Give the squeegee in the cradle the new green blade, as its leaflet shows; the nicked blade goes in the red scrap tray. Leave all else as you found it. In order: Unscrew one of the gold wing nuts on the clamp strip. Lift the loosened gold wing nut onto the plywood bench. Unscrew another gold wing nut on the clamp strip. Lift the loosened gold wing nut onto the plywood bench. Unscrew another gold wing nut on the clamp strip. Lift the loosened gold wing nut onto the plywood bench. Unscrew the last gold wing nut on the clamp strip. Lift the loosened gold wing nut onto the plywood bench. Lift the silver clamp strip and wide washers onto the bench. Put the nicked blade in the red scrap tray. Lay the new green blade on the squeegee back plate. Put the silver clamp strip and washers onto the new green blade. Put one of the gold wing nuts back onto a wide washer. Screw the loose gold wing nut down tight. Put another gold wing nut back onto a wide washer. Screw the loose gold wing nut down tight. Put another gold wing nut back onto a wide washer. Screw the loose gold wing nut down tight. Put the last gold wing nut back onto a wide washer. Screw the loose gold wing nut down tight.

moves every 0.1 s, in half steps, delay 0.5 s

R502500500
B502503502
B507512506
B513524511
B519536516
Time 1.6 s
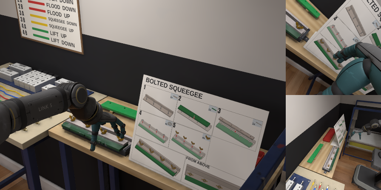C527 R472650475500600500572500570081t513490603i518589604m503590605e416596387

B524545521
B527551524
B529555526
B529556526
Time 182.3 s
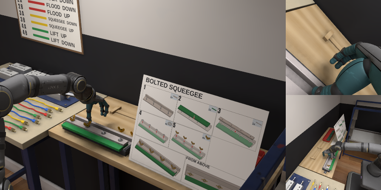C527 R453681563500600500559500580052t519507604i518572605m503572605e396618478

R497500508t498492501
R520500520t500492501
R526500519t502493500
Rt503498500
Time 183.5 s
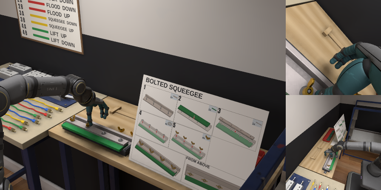C527 R453681559500600500559500580054t512505605i518572605m503572605e395616475

R476500520t503497500
R488500531
R497500535t505498500
R510500534
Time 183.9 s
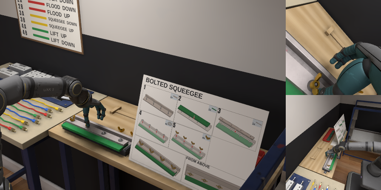C527 R450681556500600500559500580052t511508605i518572605m503572605e394615471

R521500530t506503500
R528500520t505505500
R535500510t503507500
R534500497t500507500
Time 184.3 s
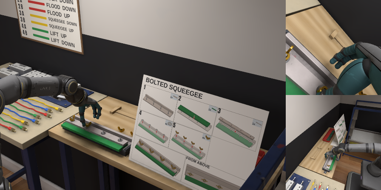C527 R446681560500600500559500581057t510503604i518572605m503572605e392616474

R532500486t498507500
R522500476t497506500
R515500469t495504500
R503500465t494502501
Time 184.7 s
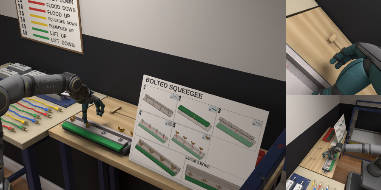C527 R449681564500600500559500580058t516502604i518572605m503572605e393618478

R492500467t494499501
R480500473t495497500
R472500480t496494500
R469500492t498493500
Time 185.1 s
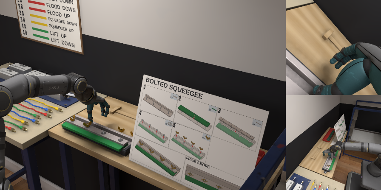C527 R454681562500600500560500580050t518509604i518572605m503572605e395618478

R469500502t500492500
R472500515t502493500
R479500522t503494500
R489500529t504495500
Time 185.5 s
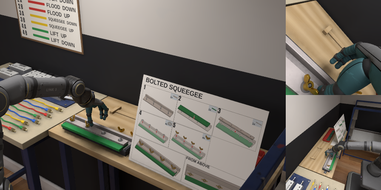C527 R452681557500600500559500580047t511513605i518572605m503572605e395615473

R498500533t505497500
R511500533t506500500
R521500530t507502500
R529498521t507505500
